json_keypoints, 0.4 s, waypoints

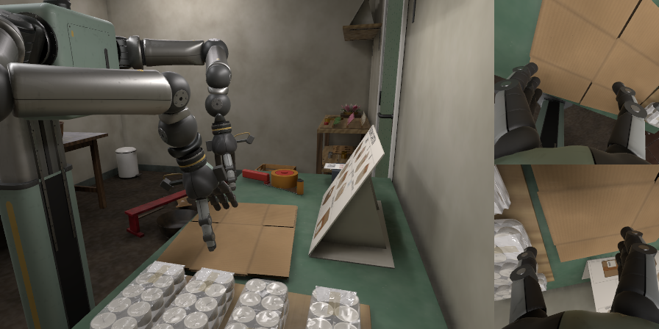R 517 -228 112, 26 18 -95, 3 98 20, 126, tips 0 -75 145, 23 74 147, 0 74 147, -23 74 147. L 496 46 120, 13 -10 -99, 28 -95 13, 117, tips 0 69 145, 23 -66 147, 0 -66 147, -23 -66 147. Base. Camera 671 -892 427, -12 96 -26, 99 12 -3
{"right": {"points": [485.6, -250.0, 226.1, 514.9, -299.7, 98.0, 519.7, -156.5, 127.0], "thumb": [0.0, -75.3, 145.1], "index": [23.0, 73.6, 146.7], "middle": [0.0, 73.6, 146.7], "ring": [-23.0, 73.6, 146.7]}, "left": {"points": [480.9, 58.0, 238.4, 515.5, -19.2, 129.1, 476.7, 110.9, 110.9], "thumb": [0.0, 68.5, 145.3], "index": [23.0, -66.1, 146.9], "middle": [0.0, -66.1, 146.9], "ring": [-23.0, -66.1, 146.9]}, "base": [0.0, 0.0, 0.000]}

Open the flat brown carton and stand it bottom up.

{"right": {"points": [485.9, -239.1, 188.3, 515.3, -288.5, 60.1, 520.1, -145.4, 89.4]}, "left": {"points": [470.6, 147.1, 220.1, 543.2, 87.2, 127.7, 478.5, 166.9, 89.9], "thumb": [0.0, 56.5, 145.4], "index": [23.0, -48.5, 146.9], "middle": [0.0, -48.5, 146.9], "ring": [-23.0, -48.5, 146.9]}, "base": [-0.1, 0.0, 0.000]}
